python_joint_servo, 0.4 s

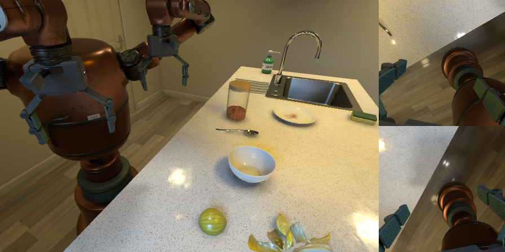R joints 108 31 -64 77 -77 104 -108, 507 66 220, 0 0 -100, 0 -100 0, 138. L joints 66 123 -33 131 -51 95 -143, 271 338 227, 0 0 -100, 0 -100 0, 138. Torso joints 347. Camera 976 184 496, -80 29 -52, 33 94 0
right.servo_j([1.885, 0.541, -1.125, 1.339, -1.339, 1.819, -1.893])
right.gripper.move(0.138)
left.servo_j([1.144, 2.146, -0.579, 2.290, -0.884, 1.666, -2.496])
left.gripper.move(0.138)
torso.move(0.347)

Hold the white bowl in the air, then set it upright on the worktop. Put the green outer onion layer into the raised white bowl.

right.servo_j([1.895, 0.547, -1.100, 1.375, -1.350, 1.832, -1.858])
left.servo_j([1.229, 2.195, -0.641, 2.321, -0.869, 1.652, -2.514])
torso.move(0.309)
